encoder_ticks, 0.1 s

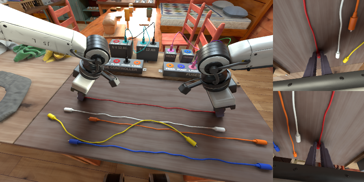R joints 122 42 -127 122 -84 97 -13, 361 -318 17, -6 -52 -85, 99 -11 0, 13. L joints 121 23 -127 108 -83 89 -26, 438 238 17, 9 52 -85, -98 17 0, 13. Torso joints 212. Base. Head 0 49. Camera 147 0 378, 66 0 -75, 0 -100 0
3435,2522,601,3434,1094,3151,1902,13,3421,2313,607,3280,1106,3065,1752,13,212,0,0,2048,2049,2602

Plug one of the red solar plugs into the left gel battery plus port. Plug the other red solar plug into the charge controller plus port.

3432,2522,599,3432,1091,3150,1900,0,3420,2312,606,3279,1104,3064,1751,0,211,0,0,2048,2049,2602
